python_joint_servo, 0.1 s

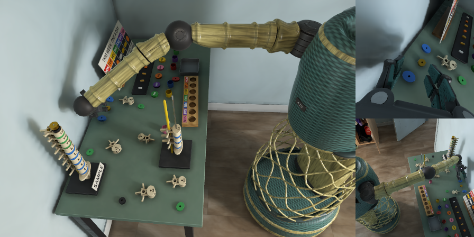R joints 101 17 33 45 -78 -81 119, 992 -438 87, -9 -64 -76, -99 11 2, 60. Torso joints 567. Base. Camera 800 554 1063, -13 -63 -77, -96 28 -7
arm.servo_j([1.759, 0.290, 0.578, 0.789, -1.369, -1.421, 2.070])
arm.gripper.move(0.060)
torso.move(0.567)
base.move(0.000, 0.000, 0.000)

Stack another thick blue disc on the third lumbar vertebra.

arm.servo_j([1.718, 0.272, 0.576, 0.723, -1.353, -1.424, 2.077])
